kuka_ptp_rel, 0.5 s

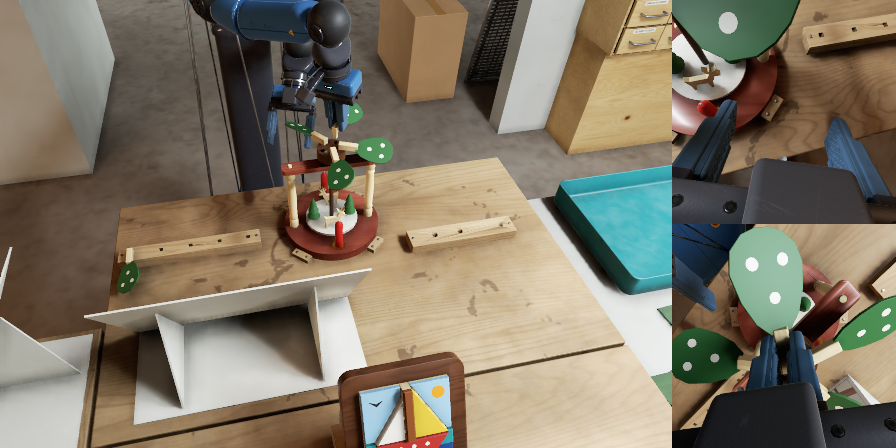R joints -43 54 50 10 -107 -105, 512 234 1134, -15 8 -99, 49 87 0, 11. L joints -15 -26 129 1 -61 -1, 412 127 1020, 64 -18 -74, -27 -96 0, 78. Torso joints 830. Base. Camera 1407 154 1735, -71 6 -71, 8 100 0

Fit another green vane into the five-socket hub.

R: PTP_REL {A1 -0.02, A2 -0.33, A3 -1.10, A4 -0.06, A5 1.47, A6 0.24}
R: GRIP(0.0)
